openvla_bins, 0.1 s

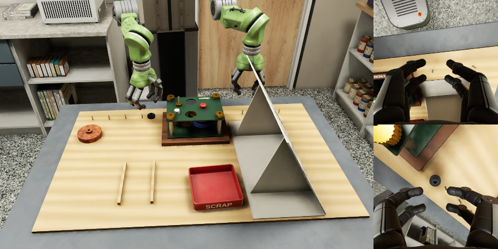R -151 -77 1142, 2 79 62, -67 46 -58, 42, tips 18 -30 132, 18 28 130, -18 28 130, -18 -28 130. L 224 -132 1147, 2 79 62, 100 5 -9, 40, tips 19 28 146, 18 -28 147, -18 -28 146, -18 28 147. Base. Camera 698, -2 -79 -61

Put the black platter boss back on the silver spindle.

128 128 128 128 128 128 91 128 128 128 128 128 128 128 128 128 128 128 128 128 128 128 128 128 128 81 128 128 128 128 128 128 128 128 128 128 128 128 128 128 128
